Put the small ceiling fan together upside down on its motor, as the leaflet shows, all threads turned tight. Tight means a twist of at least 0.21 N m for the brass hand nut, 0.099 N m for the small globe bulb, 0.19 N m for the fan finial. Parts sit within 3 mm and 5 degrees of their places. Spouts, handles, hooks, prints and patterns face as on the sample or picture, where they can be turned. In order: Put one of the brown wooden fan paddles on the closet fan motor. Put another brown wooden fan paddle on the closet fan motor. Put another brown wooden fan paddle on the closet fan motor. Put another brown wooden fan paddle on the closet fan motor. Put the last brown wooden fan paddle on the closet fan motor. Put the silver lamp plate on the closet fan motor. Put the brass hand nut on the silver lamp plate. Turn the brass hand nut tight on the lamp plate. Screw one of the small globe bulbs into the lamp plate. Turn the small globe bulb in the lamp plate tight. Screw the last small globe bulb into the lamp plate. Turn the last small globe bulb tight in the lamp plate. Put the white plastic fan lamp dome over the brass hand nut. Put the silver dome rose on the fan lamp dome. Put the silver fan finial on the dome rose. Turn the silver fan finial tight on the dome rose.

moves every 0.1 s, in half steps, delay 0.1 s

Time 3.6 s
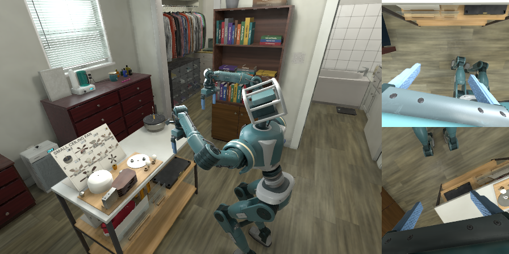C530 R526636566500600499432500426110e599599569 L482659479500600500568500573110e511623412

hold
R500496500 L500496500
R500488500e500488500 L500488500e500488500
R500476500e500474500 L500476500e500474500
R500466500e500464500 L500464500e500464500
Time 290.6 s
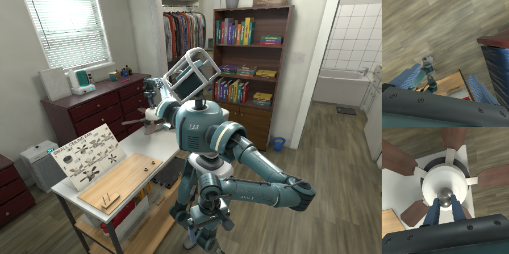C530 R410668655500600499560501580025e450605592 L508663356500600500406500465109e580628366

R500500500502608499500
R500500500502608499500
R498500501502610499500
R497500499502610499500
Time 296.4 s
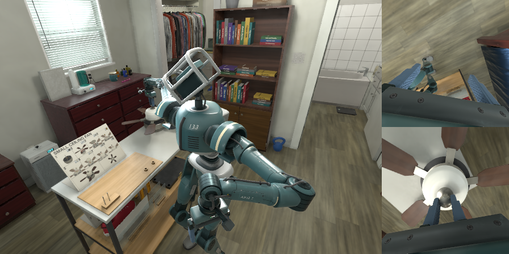C530 R410669655501600500442501582025e451606593 L508663356500600500406500465109e580628366

R498500501504610503500
R498500501504610503500
R498500501503610501500
R500500500504610500500
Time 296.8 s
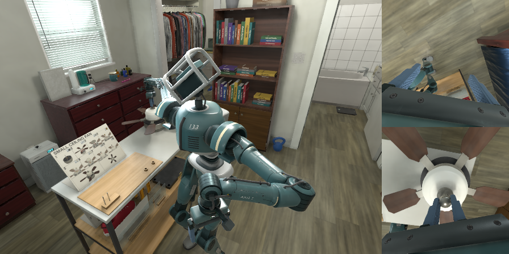C530 R410669655500600499522501598025e450606593 L508663356500600500406500465109e580628366

R500500500504610500500
R500500500504608500500
R498500501504610498500
R497500499502610499500
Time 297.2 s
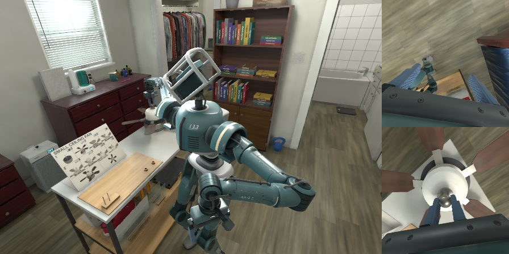C530 R410669655499600499587501549025e450604592 L508663356500600500406500465109e580628366

R497500499502610499500
R497500499502608499500
R497500499502608499500
R497500499502610499500
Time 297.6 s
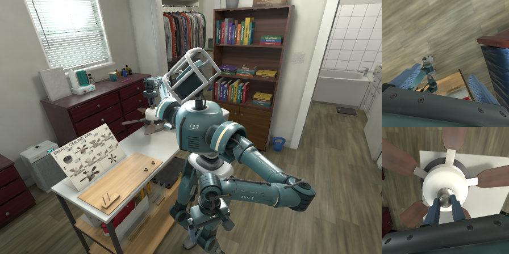C530 R410669655500600500595500468025e448602591 L508663356500600500406500465109e580628366

R497500499502610499500
R497500499502610499500
R497500499503610501500
R497500499503608501500
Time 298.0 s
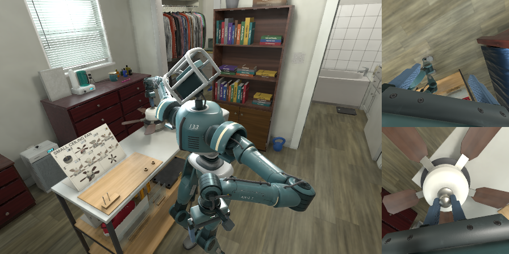C530 R410669655500600500540499408025e445601590 L508663356500600500406500465109e580628366

R497500499503610501500
R497500499503610501500
R497500499503600501500
R497500499503564501500
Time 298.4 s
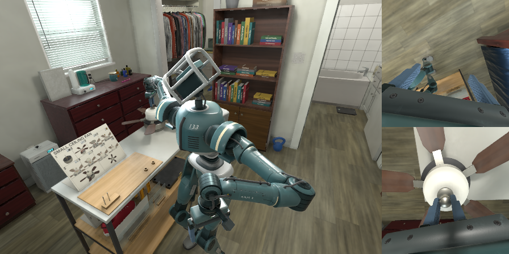C530 R410669655500600499460499408025e443600589 L508663357500600500406500465109e580628366

hold
hold
hold
R500500500500500500500
hold
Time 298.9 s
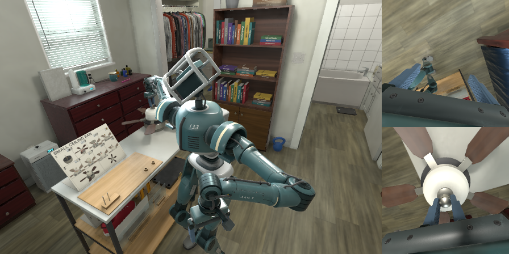C530 R410669655500600499443499418025e442599589 L508663356500600500406500465109e580628366

hold
hold
R497500499502452499510
R497500499502406499500
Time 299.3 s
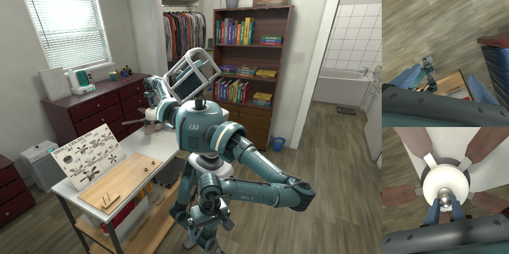C530 R410669655500600499447499415025e442600589 L508663356500600500406500465109e580628366

R497500499502390499500
R500498500500390500500
R501500502499390498500
R501500502499392498500
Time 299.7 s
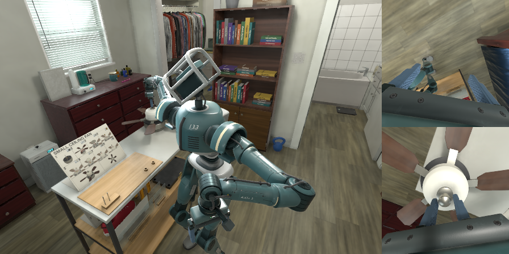C530 R409669654500600500526500404035e444599590 L508663356500600500406500465109e580628366

R500500500499390498500
R500500500500390500500
R500500500500392500500
R501500502499390498500
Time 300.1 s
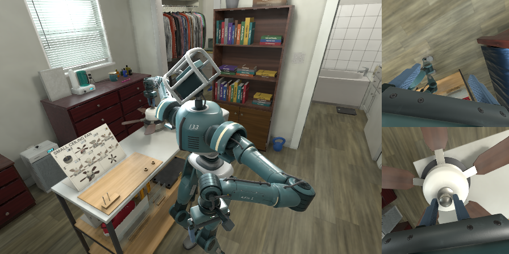C530 R409669655500600500589500454035e447601591 L508663356500600500406500465109e580628366

R500500500499390498500
R500500500499398498500
R502500499500436500500
hold
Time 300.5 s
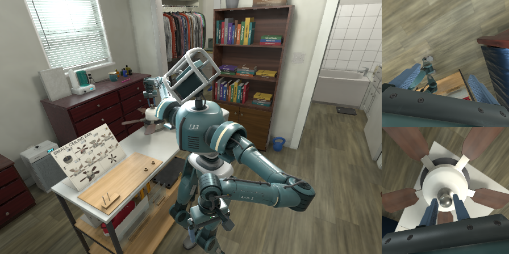C530 R409669655500600500596500529035e448602591 L508663356500600500406500465109e580628366

R500500500
R498500501500500500500
hold
hold
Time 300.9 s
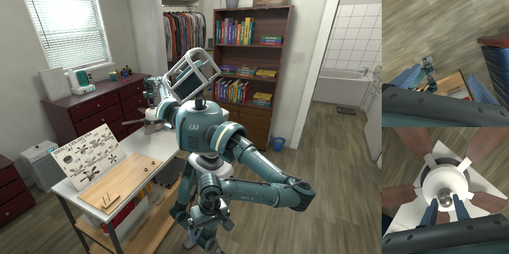C530 R409669655500600500594500533035e449602591 L508663356500600500406500465109e580628366

R500500500500546500466
R500500500500594500500
R500500500501610502500
R497500499501608502500
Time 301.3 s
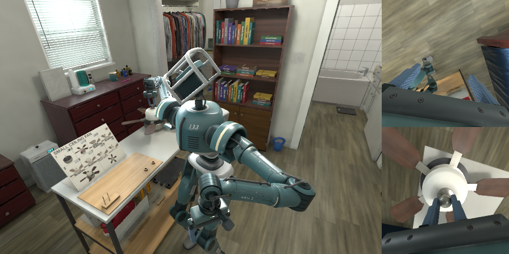C530 R410669655500600500599500488026e448602591 L508663356500600500406500465109e580628366

R497500499501608502500
R497500499501610502500
R497500499501610502500
R497500499503610501500
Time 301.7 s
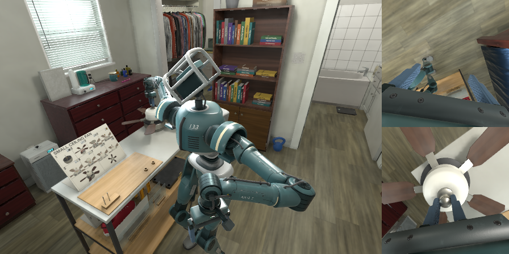C530 R410669655501600499558499419025e445601590 L508663356500600500406500465109e580628366

R497500499503610501500
R497500499504610503500
R497500499504610503500
R497498499503602501500
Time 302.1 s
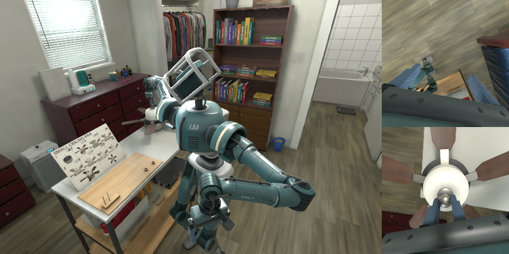C530 R410669655500600499479499402025e443600589 L508663357500600500406500465109e580628366

R499500498500476500500
R500500500
hold
hold
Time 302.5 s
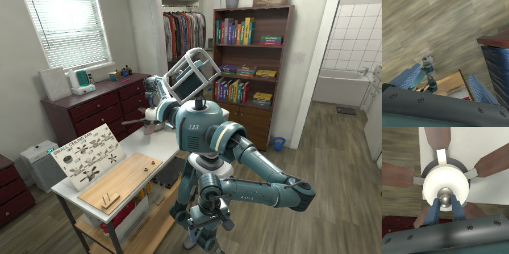C530 R410669655500600499479500402025e442599589 L508663356500600500406500465109e580628366

hold
R500500500500532500500
R500500500500566500500
R500500500500580500500
R500500500500576500500
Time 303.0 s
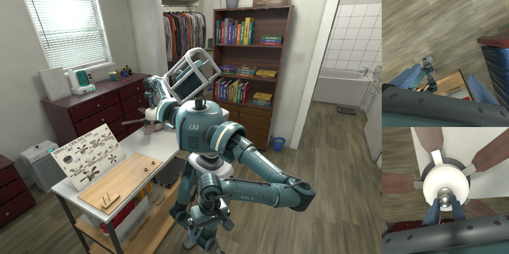C530 R410669655500600499457499410025e442599589 L508663356500600500406500465109e580628366

R500500500500548500500
hold
hold
R500500500502502499525
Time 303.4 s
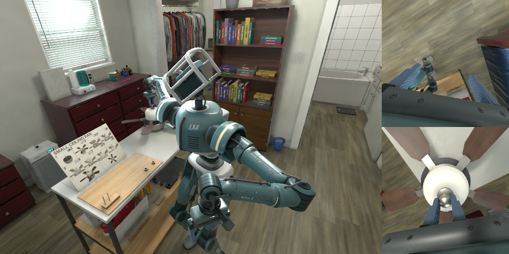C530 R410669655500600499428499430025e440599588 L508663356500600500406500465109e580628366

hold
hold
hold
hold
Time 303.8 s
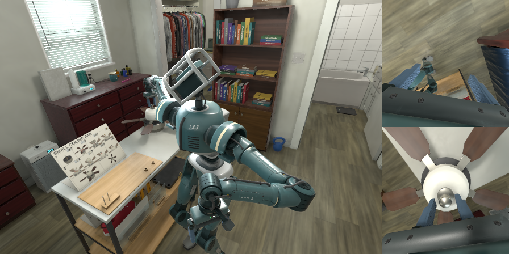C530 R410669655500600500428500431048e440598588 L508663356500600500406500465109e580628366

hold
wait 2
R500482500
R502462499
R506442493
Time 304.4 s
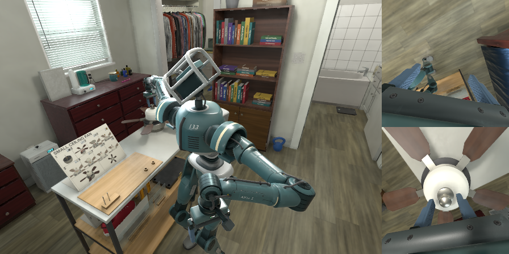C530 R410668655500600500428500431050e440598588 L508663356500600500406500465109e580628366

R510432484
R522442463498500501500
R532462445
R530478446e517424457
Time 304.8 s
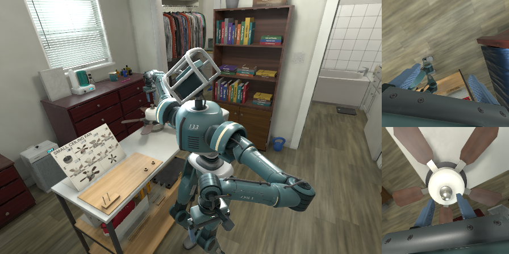C530 R412655650500600499428500431050e443586584 L508663356500600500406500465109e580628366

R521488461e500448462
R510496480e497476479
hold
hold
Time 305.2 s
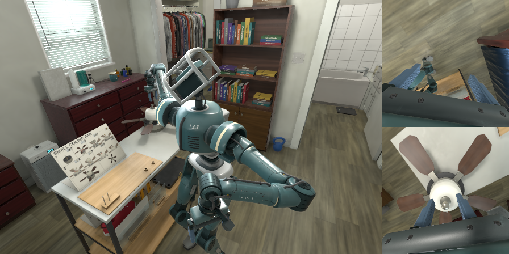C530 R417651642500600499427500431050e445574576 L508663356500600500406500465109e580628366

hold
hold
hold
hold
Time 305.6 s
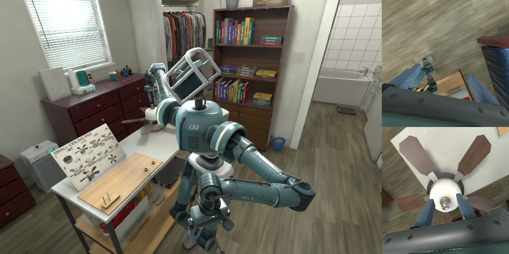C530 R417651642500600499427500431050e445574576 L508663356500600500406500465109e580628366

hold
hold
hold
hold
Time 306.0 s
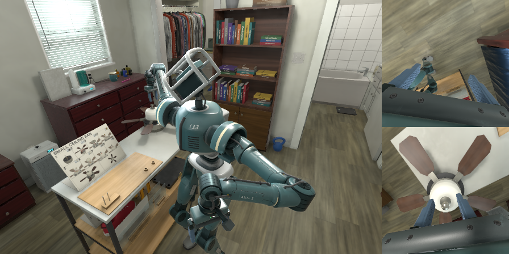C530 R417651642500600499427499431050e445574576 L508663356500600500406500465109e580628366

done
